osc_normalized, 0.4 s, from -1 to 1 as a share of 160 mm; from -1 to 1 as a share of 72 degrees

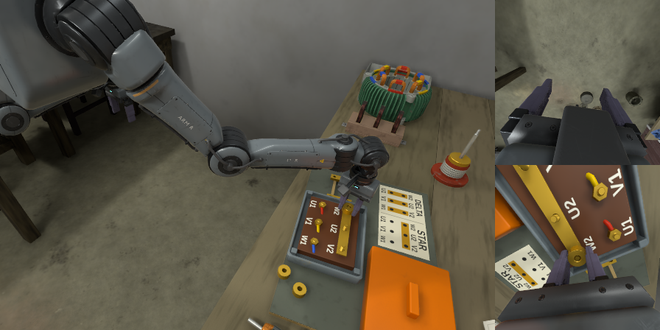R 444 -641 997, 0 0 -100, -3 100 0, 32. L 294 260 1014, 0 0 -100, 0 -100 0, 94. Base. Camera -219 -743 1665, 61 44 -66, 62 -78 4

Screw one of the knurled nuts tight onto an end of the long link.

[0.002, -0.003, -0.001, 0.002, 0.001, -0.675, 0.98, 0.000, 0.000, 0.000, 0.000, 0.000, 0.000, -1.00, 0.000, 0.000, 0.000]
